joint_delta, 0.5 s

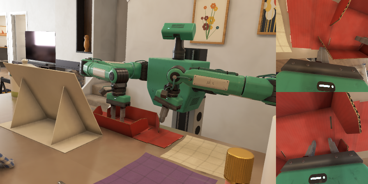R joints 94 16 -90 97 -86 90 -107, 534 23 935, 0 0 -100, 15 -99 0, 44. L joints 99 63 -90 126 103 -80 71, 455 226 975, 3 -25 -97, 13 -96 25, 0. Torso joints 554. Base. Camera 1220 814 1286, -70 -68 -20, -70 71 6

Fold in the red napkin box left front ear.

R489500492498490489498500 L493438503462489507524500 T499 B500500500
